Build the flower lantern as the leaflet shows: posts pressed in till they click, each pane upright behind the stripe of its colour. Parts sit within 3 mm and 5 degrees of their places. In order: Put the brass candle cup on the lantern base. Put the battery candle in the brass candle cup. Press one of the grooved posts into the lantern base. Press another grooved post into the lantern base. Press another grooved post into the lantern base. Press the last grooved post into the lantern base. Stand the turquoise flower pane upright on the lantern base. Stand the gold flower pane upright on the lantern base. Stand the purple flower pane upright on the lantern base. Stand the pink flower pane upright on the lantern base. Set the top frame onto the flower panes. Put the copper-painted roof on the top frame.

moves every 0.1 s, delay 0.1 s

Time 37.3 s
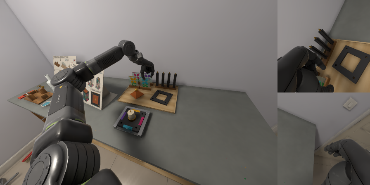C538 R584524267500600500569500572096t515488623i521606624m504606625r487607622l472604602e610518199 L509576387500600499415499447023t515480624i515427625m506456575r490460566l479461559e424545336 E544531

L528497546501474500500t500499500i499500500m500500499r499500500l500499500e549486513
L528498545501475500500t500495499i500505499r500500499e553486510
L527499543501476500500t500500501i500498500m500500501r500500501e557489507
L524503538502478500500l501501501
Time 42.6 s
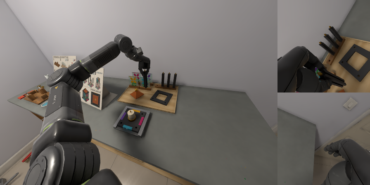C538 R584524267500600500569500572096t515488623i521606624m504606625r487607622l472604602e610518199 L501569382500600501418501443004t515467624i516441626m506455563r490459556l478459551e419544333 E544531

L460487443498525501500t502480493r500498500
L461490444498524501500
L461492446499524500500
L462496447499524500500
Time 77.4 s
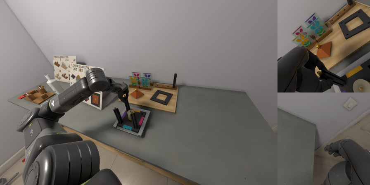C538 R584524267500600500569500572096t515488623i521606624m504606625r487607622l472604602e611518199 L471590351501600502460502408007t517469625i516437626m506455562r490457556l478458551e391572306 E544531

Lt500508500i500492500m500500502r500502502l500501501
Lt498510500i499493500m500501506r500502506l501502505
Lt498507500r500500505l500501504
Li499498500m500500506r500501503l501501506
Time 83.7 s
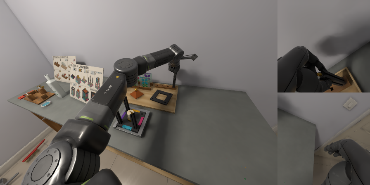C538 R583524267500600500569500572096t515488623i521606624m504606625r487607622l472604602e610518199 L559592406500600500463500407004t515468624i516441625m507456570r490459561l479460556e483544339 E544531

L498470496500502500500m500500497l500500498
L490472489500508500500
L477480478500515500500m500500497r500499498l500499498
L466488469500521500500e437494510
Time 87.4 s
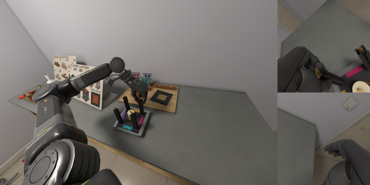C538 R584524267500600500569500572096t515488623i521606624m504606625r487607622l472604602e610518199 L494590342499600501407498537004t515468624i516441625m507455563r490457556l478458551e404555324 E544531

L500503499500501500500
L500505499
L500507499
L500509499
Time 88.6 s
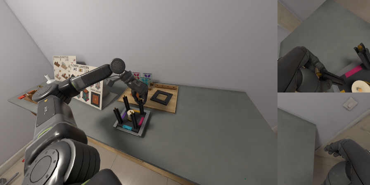C538 R584524267500600500569500572096t515488623i521606624m504606625r487607622l472604602e610518199 L494591341499600500408499538005t516468624i516442625m507455563r490457556l478458551e404555324 E544531

hold
L500498498
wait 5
Li503517494
hold
Lt502485496i502512496
Lt501496499i501504499
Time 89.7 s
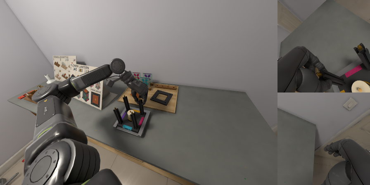C538 R584524267500600500569500572096t515488623i521606624m504606625r487607622l472604602e611518199 L494591341499600501407499538005t516468625i516441625m507455563r490457556l478458551e404556324 E544531

L500497499t500501500i500500499
Lt500501500i500499500
Lt500502500i500498500
Lt500502500i500498500
Lt500506500i499493500m500500502r500501502l500501501
Lt500507500i499491500m500501505r500501504l501502503
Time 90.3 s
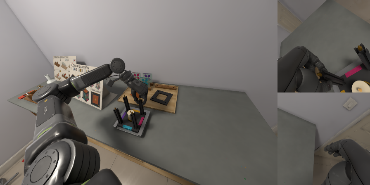C538 R584524267500600500569500572096t515488623i521606624m504606625r487607622l472604602e610518199 L494591342499600501407499538009t516471625i516439625m507455563r490457556l478458551e404555324 E544531

Lm500503506l501503504
Li500496500m499501506r500501506l501501505
Li500498500
Lm500499504r500501505l500500503
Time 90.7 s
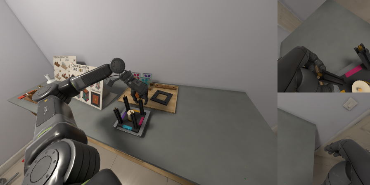C538 R584524267500600500569500572096t515488623i521606624m504606625r487607622l472604602e611518199 L494591342499600501407499538019t515478625i515430625m507457569r490459561l479461555e404555324 E544531

Lm500500502r500500502
L501498499m500500502r500500502l500500502
Lm500500502
L500497499
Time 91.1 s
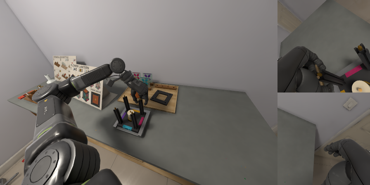C538 R584524267500600500569500572096t515488623i521606624m504606625r487607622l472604602e611518199 L494591342499600501407499538020t515478625i515429625m506457572r490460565l479461559e404555324 E544531

L500495499
L500488499
L500479498500500499500
L500468498
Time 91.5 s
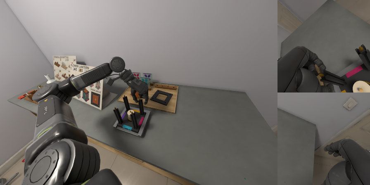C538 R584524267500600500569500572096t515488623i521606624m504606625r487607622l472604602e611518199 L494588342499600501407499538020t515478625i515429625m506457574r490460566l479461559e405555324 E544531

L500462498
L500467499
L500476499
L500487499
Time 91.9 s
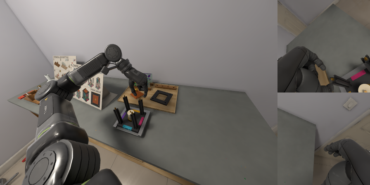C538 R584524267500600500569500572096t515488623i521606624m504606625r487607622l472604602e611518199 L494577342500600501407500538020t515478625i515429625m506457574r490460566l479461559e407553326 E544531

hold
hold
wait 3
L501499498
hold
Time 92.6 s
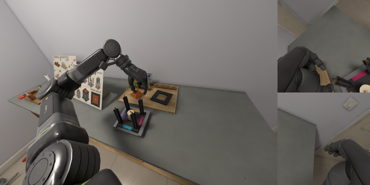C538 R584524267500600500569500572096t515488623i521606624m504606625r487607622l472604602e610518199 L494572342500600500407499538020t515478625i515429625m506457574r490460566l479461559e408553327 E544531

hold
hold
R499496498 L499496498
R499489497e498492499 L499489498500500499500e499494499
R498481496e497485498 L499480498e499486498
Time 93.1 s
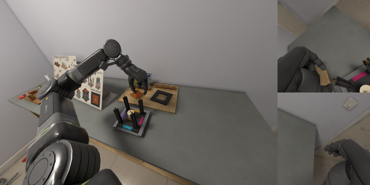C538 R584523267500600500569500572096t515488623i521606624m504606625r487607622l472604602e610518199 L494572342500600500407499538020t515478625i515429625m506457574r490460566l479461559e408553327 E544531

R498475496501500499500e495479497 L499474497e500480499
R499472497e494479500 L499471497e503481501
R501477498e496482501 L500476499e503484501
R501478500e496482500 L501478500e502483500
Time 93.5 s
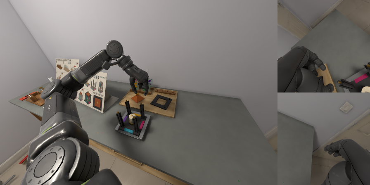C536 R587522270501600501569499572096t515488623i521606624m504606625r487607622l472604602e612519202 L498571345501600500408500538020t515478625i515429625m506457574r490460566l479461559e412554331 E544531

R501481500e497482499 L501480500e501482499
R501479499e497482499 L501478499e502481499
R501478498e497481499 L501478498e502482500
R501479499e497481499 L501478498e502483500
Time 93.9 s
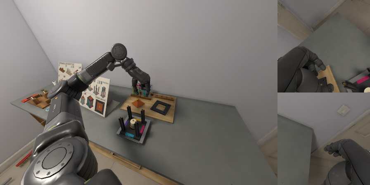C535 R590524273501600500569499572096t515488623i521606624m504606625r487607622l472604602e613520205 L501572349501600500408500538020t515478625i515429625m506457574r490460566l479461559e417556334 E544531

R501480499e497482499 L501479499e503484500
R501481500e498483500 L501481500e503486500
R501484500500500501500e499483499 L501484500e502486500
R502489500e500487498 L501488499e502490499
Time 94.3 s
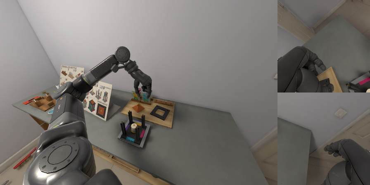C533 R594525277501600500569499572096t515488623i521606624m504606625r487607622l472604602e616524209 L505574352501600500408500539020t515478625i515429625m506457574r490460566l479461559e421560338 E544531

L501494499e504498501
L501499499500500501500
hold
hold
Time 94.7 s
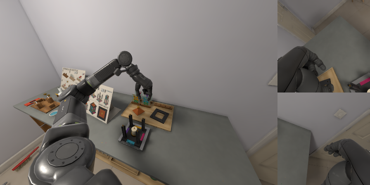C532 R596529279500600500569500572096t515488623i521606624m504606625r487607622l472604602e617526210 L507577354500600500408500539020t515478625i515429625m506457574r490460566l479461559e424564340 E544531

hold
L500498498
B498502498
B494509493
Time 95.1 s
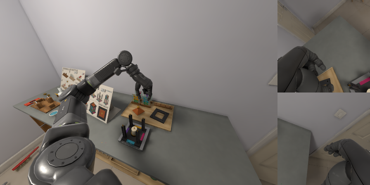C532 R596528279500600500569500572096t515488623i521606624m504606625r487607622l472604602e617526210 L507577354500600500408500539020t515478625i515429625m506457574r490460566l479461559e424564340 E544531

B488517486
B482526479
B477534472
B473541466
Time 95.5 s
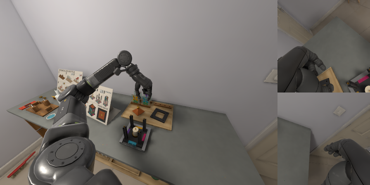C532 R595528279500600500569500572096t515488623i521606624m504606625r487607622l472604602e618526211 L506577354499600500408499539020t515478625i515429625m506457574r490460566l479461559e423564339 E544531

B469547462
B466551459
B464555455
B463556454
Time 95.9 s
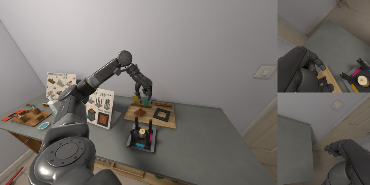C532 R596528279500600500569500572096t515488623i521606624m504606625r487607622l472604602e620526211 L507577354500600500408500539020t515478625i515429625m506457574r490460566l479461559e425564338 E544531

B463556455
B464555456
B466553457
B468549460
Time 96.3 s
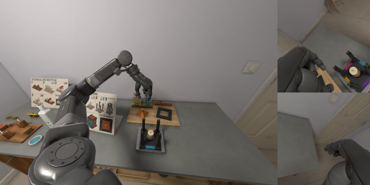C532 R596528279500600501569500572096t515488623i521606624m504606625r487607622l472604602e617526210 L507577354500600500408500539020t515478625i515429625m506457574r490460566l479461559e424564340 E544531

B471543464
R503500499 B475536470
B480529476
B485521482
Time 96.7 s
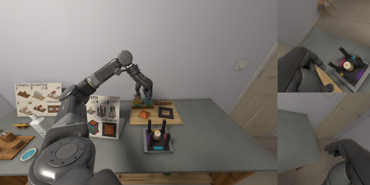C533 R597528279500600500570499572096t515488623i521606624m504606625r487607622l472604602e621526210 L508577354500600500408500539020t515478625i515429625m506457574r490460566l479461559e426564339 E544531

B492512490
B497505496
hold
hold
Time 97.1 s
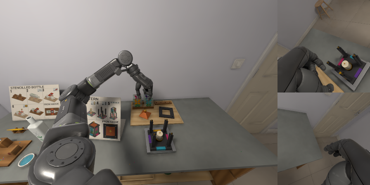C533 R597528278500600501569499572096t515488623i521606624m504606625r487607622l472604602e618526209 L508577353500600500408500539020t515478625i515429625m506457574r490460566l479461559e425564340 E544531

hold
hold
hold
hold
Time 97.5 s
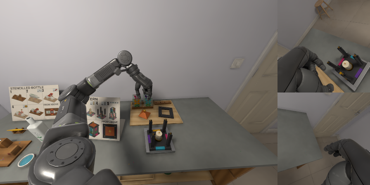C532 R596528279500600500569500572096t515488623i521606624m504606625r487607622l472604602e617526210 L507577354500600500408500539020t515478625i515429625m506457574r490460566l479461559e424564340 E544531

hold
hold
Li500499500
L500499499t499505501i501493502m499499507
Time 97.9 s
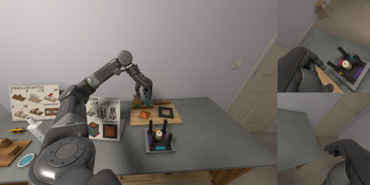C532 R596528279500600500569500572096t515488623i521606624m504606625r487607622l472604602e617526209 L507577354500600500408500539020t515478625i515428625m506457574r490460566l479461559e424564340 E544531

Lt499516502i502484502m499495525
Lt500527500i505474500m498470545
Lt500528497i506474497m499448542
Li506482496m500450524
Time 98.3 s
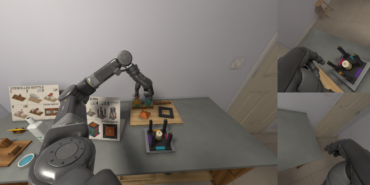C532 R596528279500600500569500572096t515488623i521606624m504606625r487607622l472604602e617526209 L507577354500600500408500539059t515499626i518406627m503442612r490460566l479461559e424564340 E544531

Li504492498m503467506
Lm502483500
R500499499
hold
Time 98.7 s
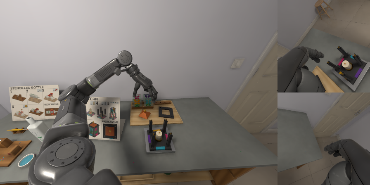C532 R596528279500600500569500572096t515488623i521606624m504606625r487607622l472604602e617526209 L507577354500600500408500539096t515512623i523394624m506398625r490460566l479461559e424564340 E544531

hold
Lm500499500
L501498501500498500500t500491501i500504501m500504500
L502497508500492500500t500486501i500509501m500510500
L504499517500485500500t500485501i500512501m500512500
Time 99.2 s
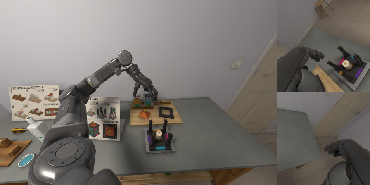C532 R596528279500600500569500572096t515488623i521606624m504606625r487607622l472604602e617526210 L507577354500600500407500538096t515510623i523395625m506395625r490460566l479461559e424564340 E544531

L506506525500479500500t500487500i500512500m500512500
L507512530501475500500t500487500i500511500m500512500
L508516532501473500500t500486500i500511500m500512500
L508517532501473500500t500485500i500512500m500512500
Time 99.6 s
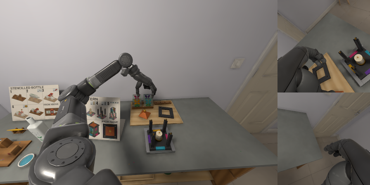C532 R596528279500600500569500572096t515488623i521606624m504606625r487607622l472604602e617526210 L510580366500600500400500506062t515490624i523412625m506412625r490460566l479461559e424564340 E544531

L508518531501473500500t500488500i500511500m500512500
L507518531501473500500t500491500i500512500m500512500
L507519531501473500500t500492500i500512500m500512500
L507519531501473500500t500498500i500511500m500510500
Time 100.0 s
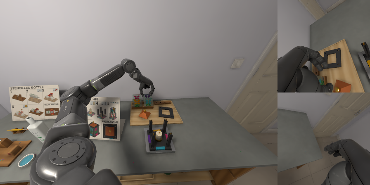C532 R596528279500600500569500572096t515488623i521606624m504606625r487607622l472604602e617526209 L512588380499600500405499468033t515475624i523427626m506427625r490460566l479461559e425566340 E544531

L508519531501473499500t500497500i500506500m500505500
L508519530501473499500t501499500i500502500m500501500
L507519530501473500500t501492498i500503499m500503499r500500499l500500499
L507520530501473500500t500499500i500501500m500501500r500501500l501500500
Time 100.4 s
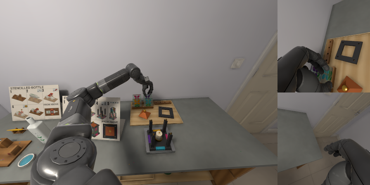C533 R596528279500600500569500572096t515488623i521606624m504606625r487607622l472604602e617526209 L515597393500600500425500434022t515472624i523435626m506434625r490460566l479461559e429569342 E544531

L507520530501473500500t500495499i500504499m500503499r500500499e523508508
L507520530501473500500t500503501i500499500m500499500r500500501e525507508
L507520530501473500500e529508508
L507521529501472500500t500503501m500499501e532509507
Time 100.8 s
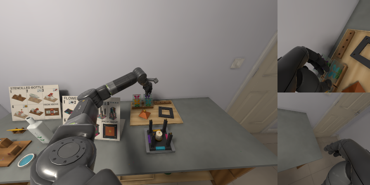C533 R596528279500600500569500572096t515488623i521606624m504606625r487607622l472604602e617526209 L518605406500600500455500411017t515469624i523437625m506436625r490460566l479461559e438573345 E544531

L507522528501472501500
L506523525501474501500
L505522519501478500500
L503517512501483500500
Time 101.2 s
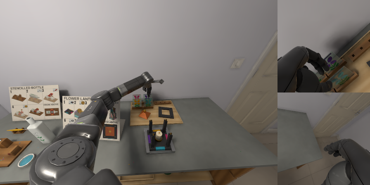C532 R596528279500600500569500572096t515488623i521606624m504606625r487607622l472604602e617526209 L520616418500600500491500400021t515471625i523436625m506435626r490460566l479461559e452577348 E544531

L501509505501490500500
hold
hold
hold
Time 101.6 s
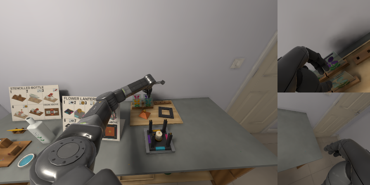C532 R596528279500600500569500572096t515488623i521606624m504606625r487607622l472604602e617526209 L521619420500600500503500400020t515471625i523436625m506435626r490460566l479461559e458579348 E544531

L500504499
L499510499
L499516498
L499519498
